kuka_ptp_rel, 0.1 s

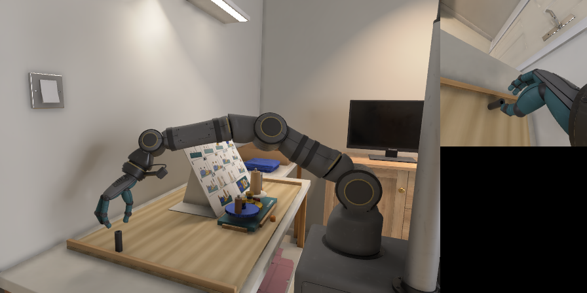R joints -4 54 33 53 -2 48 -42, 604 276 93, 0 0 -100, 49 87 0, 31, tips 13 18 104, 20 61 106, 5 61 105. Torso joints 440. Base. Camera 82 794 391, 41 -90 -15, -91 -42 1

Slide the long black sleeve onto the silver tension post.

PTP_REL {A1 0.16, A2 0.26, A3 0.02, A4 0.32, A5 0.01, A6 -0.47, A7 -0.26}
GRIP(31.1)
